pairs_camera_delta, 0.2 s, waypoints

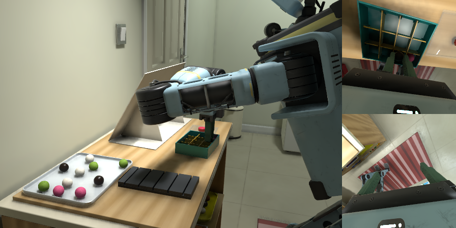R 467 -187 1486, -1 96 27, 63 -20 75, 110. L 135 80 1091, -2 96 27, 39 -24 89, 23. Base. Camera 423, 2 -96 -27

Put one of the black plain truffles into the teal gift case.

R: position x=+0 y=+0 z=+0 | L: position x=+0 y=+0 z=+0 rotation rx=+0.2 ry=+0.6 rz=-0.3 grip=+15 | base forward=+0 left=+0 turn_left=+0.0
